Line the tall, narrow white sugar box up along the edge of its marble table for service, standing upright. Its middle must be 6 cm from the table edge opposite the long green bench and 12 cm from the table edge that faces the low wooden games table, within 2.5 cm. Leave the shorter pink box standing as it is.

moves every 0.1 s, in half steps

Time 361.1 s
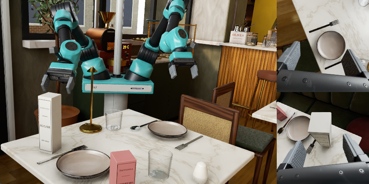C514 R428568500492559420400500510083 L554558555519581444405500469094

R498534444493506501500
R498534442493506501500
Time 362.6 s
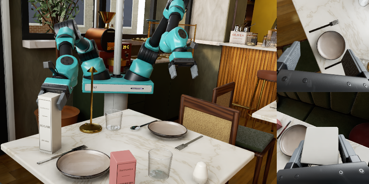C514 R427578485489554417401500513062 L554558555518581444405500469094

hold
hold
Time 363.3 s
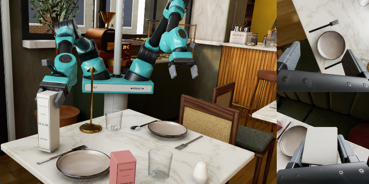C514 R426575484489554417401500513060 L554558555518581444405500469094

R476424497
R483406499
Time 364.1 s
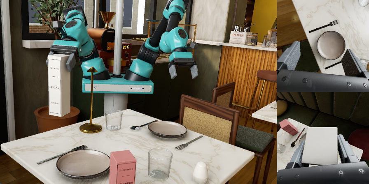C514 R438542488490554417401500512060 L554558555518581444405500469094

R604490528500486500500
R605500529500484500500
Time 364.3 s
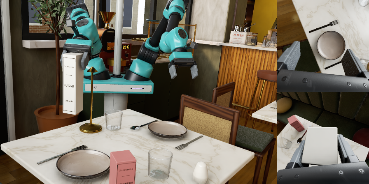C514 R449541491495554416400500506060 L554558555518581444405500469094

R605508529500484500500
R603514529500482500500
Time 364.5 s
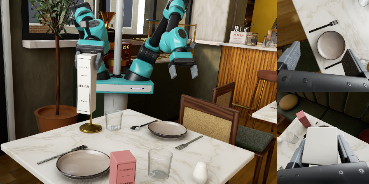C514 R461542495500554416400500500060 L554558555518581444405500469094

R603518529500480500500
R600524529500482500500
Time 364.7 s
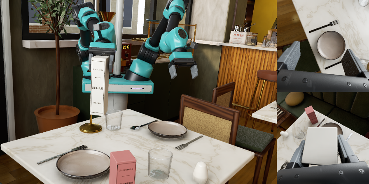C514 R472544498506554416400500493060 L554558555519581444405500469094

R600530529500482500500
R597534528500482500500
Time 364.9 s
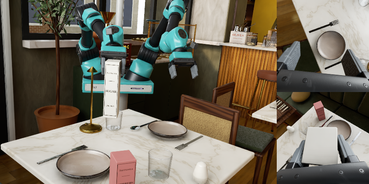C514 R483547501511554417401500486060 L554558555519581444405500469094

R596538527500482500500
R592546525500484500500
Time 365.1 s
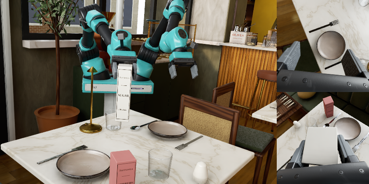C514 R494552504517555418402500480060 L554558555519581444405500469094

R586554525500486500500
R571558522500490500500
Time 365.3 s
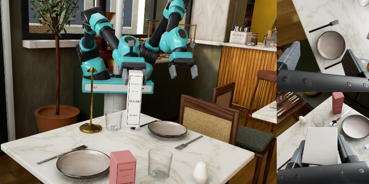C514 R504558507521555419403500474060 L554558555519581444405500469094

R553562516500492500500
R535554510
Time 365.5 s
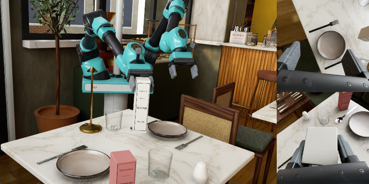C514 R510565509524555420404500472060 L554558555518581444405500469094

R517538504
R504520502
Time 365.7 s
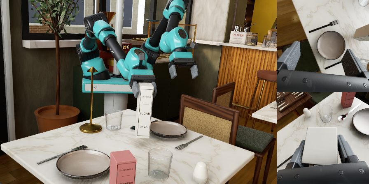C514 R512569509524555420404500471060 L554558555518581444405500469094

hold
hold
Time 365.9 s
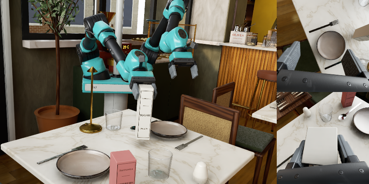C514 R512570509524555420404500471060 L554558555518581444405500469094

hold
R500506500
R500512500
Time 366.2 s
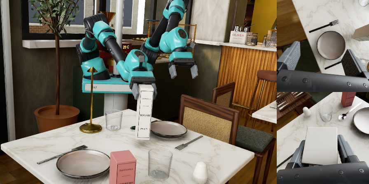C514 R512571509524555420404500471060 L554558555518581444405500469094

R499522498
R500524500
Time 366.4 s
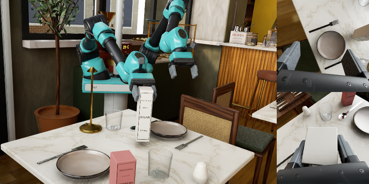C514 R512573509524555420404500471060 L554558555518581444405500469094

R500522500
R500516500
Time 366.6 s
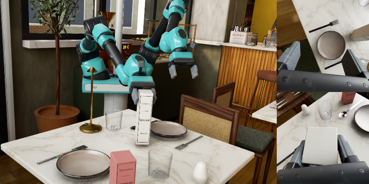C514 R512576509524555420404500471060 L554558555518581444405500469094

R498514501
R501510502
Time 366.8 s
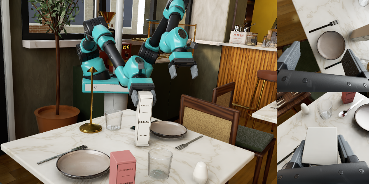C514 R512577509524555420404500471060 L554558555518581444405500469094

R500506500
hold
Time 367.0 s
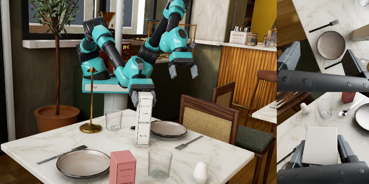C514 R512578509524555420404500471060 L554558555518581444405500469094

hold
R500504500500500500534
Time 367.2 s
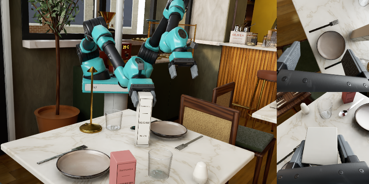C514 R512578509524555420404500471060 L554558555518581444405500469094

hold
hold
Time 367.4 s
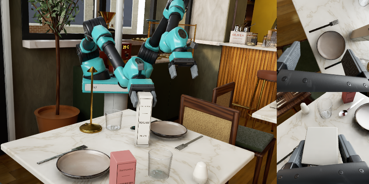C514 R512578509524555420404500471070 L554558555518581444405500469094

hold
hold
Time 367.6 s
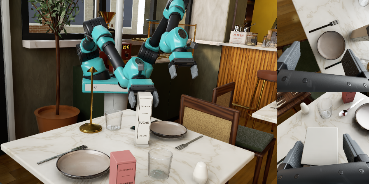C514 R512578509524555420404500471088 L554558555518581444405500469094

hold
hold
hold
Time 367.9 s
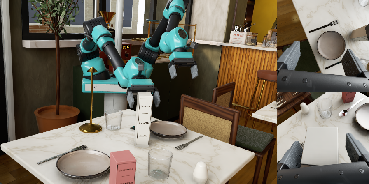C514 R512578509524555420404500471094 L554558555518581444405500469094

R498492510
R492480525
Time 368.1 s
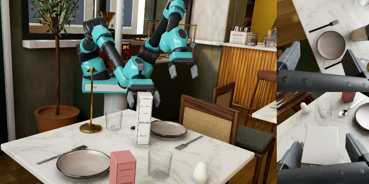C514 R512578510524555420404500471094 L554558555518581444405500469094

R484462543
R471444558
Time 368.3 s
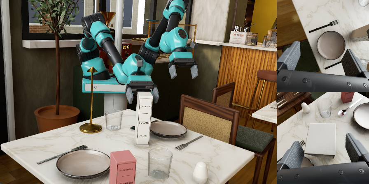C514 R510574514524554420404500471094 L554558555518581444405500469094

R460430568503504500500 L492500496498502501500
R453424563506510500500 L477500488
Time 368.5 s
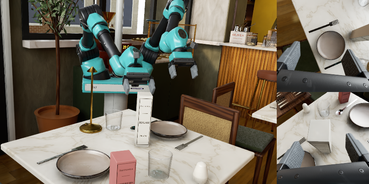C514 R506567522523555420404500472094 L554558554518581444405500470094

R444420555508514501500 L455498478496504498500
R432422544511516501500 L432496466493508498500
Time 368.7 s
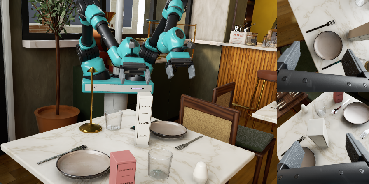C514 R500558528519557420403501477094 L549558552517580443404500471094

R422424532513518503500 L416494459490512498500
R413432518511518504500 L406496454487516497500
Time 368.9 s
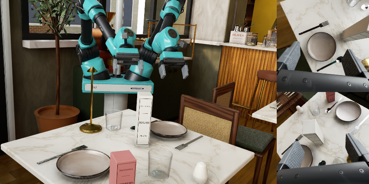C514 R492550532514560422401501484094 L540557548515578439403500475094

R407440505511518504500 L402496449487518497500
R402450489510516502500 L402498446487518497500
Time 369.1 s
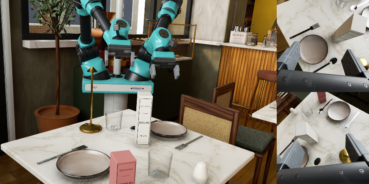C514 R481543532508564423400500490094 L529557542512575435402500482094

R414466481508512501500 L410502445487516497500
R434480480506508500500 L418510443489514499500
